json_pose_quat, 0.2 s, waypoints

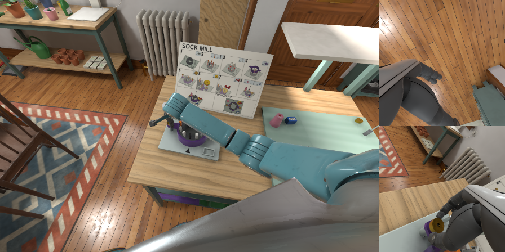R 553 -102 857, -1 1 -100, 100 -6 -1, 18, tips 13 23 124, 18 68 125, 6 45 69. L -259 381 640, -95 20 -25, -27 -9 96, 96, tips 15 12 123, 21 -106 124, 4 -106 125. Base. Head -21 54. Camera 113 -26 1427, 55 -21 -81, -36 -93 0
{"right": {"position": [0.553, -0.102, 0.857], "rotation": [0.006, -0.729, -0.685, 0.001], "gripper": 0.018, "thumb": [0.013, 0.023, 0.124], "index": [0.018, 0.068, 0.125], "middle": [0.006, 0.045, 0.069]}, "left": {"position": [-0.259, 0.381, 0.640], "rotation": [0.350, 0.539, -0.576, -0.505], "gripper": 0.096, "thumb": [0.015, 0.012, 0.123], "index": [0.021, -0.106, 0.124], "middle": [0.004, -0.106, 0.125]}, "base": [0.000, 0.000, 0.000], "head": [-0.364, 0.942]}

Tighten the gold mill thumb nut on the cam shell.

{"right": {"position": [0.554, -0.102, 0.857], "gripper": 0.010, "thumb": [-0.002, 0.030, 0.124], "index": [0.032, 0.061, 0.125], "middle": [0.006, 0.045, 0.068]}}
